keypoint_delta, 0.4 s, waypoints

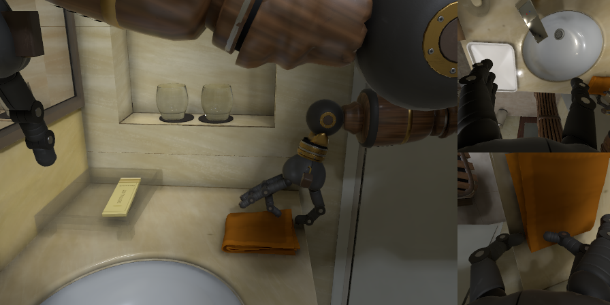R 126 431 781, -30 95 -11, -95 -29 11, 30, tips 0 -25 129, 23 102 129, 0 23 131, -23 102 129. L -189 132 304, 0 100 0, 9 0 100, 126, tips 0 76 145, 23 -74 147, 0 -74 147, -23 -74 147. Camera 445, 0 33 94, 100 0 0

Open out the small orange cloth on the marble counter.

R500508500496499500504501500t500500500i500500500m500501501r500500500 L500500500
